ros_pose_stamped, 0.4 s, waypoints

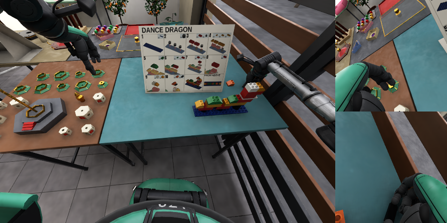R 687 -419 779, 0 0 -100, 78 -62 0, 16, tips 17 24 107, 17 66 108, 6 43 74, -10 40 66, -21 39 59. L 513 286 1000, 0 1 -100, -96 -27 0, 60, tips 15 -9 125, 23 -84 126, 6 -84 125, -10 -41 66, -22 -39 60. Base. Head 3 44. Camera 161 4 1227, 57 4 -82, 5 -100 -1
right_pose: {position: {x: 0.6873, y: -0.4192, z: 0.7788}, orientation: {x: -0.900, y: -0.435, z: 0.000, w: 0.000}}
right_gripper: {position: 0.0159}
right_thumb: {thumb_x: 0.0169, thumb_y: 0.0238, thumb_z: 0.1066}
right_index: {index_x: 0.0173, index_y: 0.0662, index_z: 0.1081}
right_middle: {middle_x: 0.0059, middle_y: 0.0433, middle_z: 0.0741}
right_ring: {ring_x: -0.0098, ring_y: 0.0402, ring_z: 0.0663}
right_little: {little_x: -0.0209, little_y: 0.0395, little_z: 0.0592}
left_pose: {position: {x: 0.5131, y: 0.2864, z: 0.9999}, orientation: {x: -0.798, y: 0.602, z: 0.003, w: 0.001}}
left_gripper: {position: 0.0598}
left_thumb: {thumb_x: 0.0151, thumb_y: -0.0091, thumb_z: 0.1246}
left_index: {index_x: 0.0233, index_y: -0.0840, index_z: 0.1258}
left_middle: {middle_x: 0.0059, middle_y: -0.0837, middle_z: 0.1252}
left_ring: {ring_x: -0.0103, ring_y: -0.0405, ring_z: 0.0663}
left_little: {little_x: -0.0217, little_y: -0.0387, little_z: 0.0598}
base: {forward: 0.0000, left: 0.0000, turn_left: 0.000}
head: {pan: 0.052, tilt: 0.768}

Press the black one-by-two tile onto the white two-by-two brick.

right_pose: {position: {x: 0.6868, y: -0.4201, z: 0.7918}, orientation: {x: -0.900, y: -0.435, z: 0.000, w: 0.001}}
right_gripper: {position: 0.0009}
right_thumb: {thumb_x: 0.0169, thumb_y: 0.0302, thumb_z: 0.1047}
right_index: {index_x: 0.0184, index_y: 0.0589, index_z: 0.1050}
right_middle: {middle_x: 0.0059, middle_y: 0.0433, middle_z: 0.0689}
right_ring: {ring_x: -0.0098, ring_y: 0.0401, ring_z: 0.0612}
right_little: {little_x: -0.0209, little_y: 0.0395, little_z: 0.0562}
left_pose: {position: {x: 0.5132, y: 0.2863, z: 0.9999}, orientation: {x: -0.798, y: 0.602, z: 0.003, w: 0.001}}
left_gripper: {position: 0.0599}
left_thumb: {thumb_x: 0.0150, thumb_y: -0.0101, thumb_z: 0.1246}
left_middle: {middle_x: 0.0058, middle_y: -0.0839, middle_z: 0.1252}
left_ring: {ring_x: -0.0104, ring_y: -0.0406, ring_z: 0.0656}
left_little: {little_x: -0.0215, little_y: -0.0386, little_z: 0.0598}
